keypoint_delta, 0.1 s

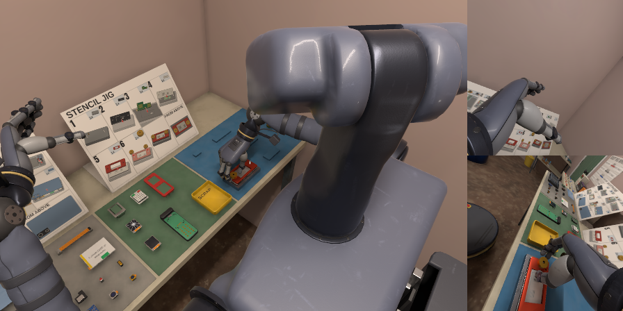R 1 776 700, 0 100 1, -79 0 -61, 34, tips 15 22 124, 24 71 125, 6 71 126, -10 40 66, -22 39 60. L -354 383 492, 49 9 87, 82 29 -49, 96, tips 15 12 123, 21 -106 124, 4 -106 125, -13 -107 122, -28 -104 102. Base. Camera 824, 0 70 71, 100 0 0

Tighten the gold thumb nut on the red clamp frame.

R499500500477500507523500493t500505500i500496500m500494500r500500500l500500500 L500500500499500500499500500 B500500500
